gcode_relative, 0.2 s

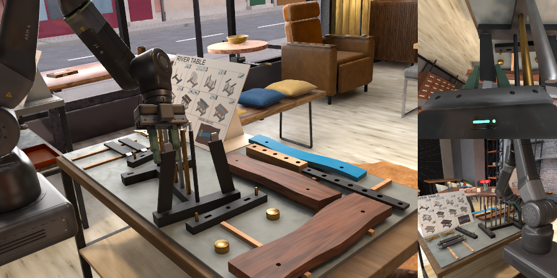R 365 -224 167, -25 -51 -82, 97 -17 -19, 33. Base. Camera -71 -1003 532, 55 76 -35, 79 -60 -8

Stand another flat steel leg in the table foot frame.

G91 G1 X0.1 Y0.1 Z-3.7 A0.0 B0.0 C0.0 S0.0
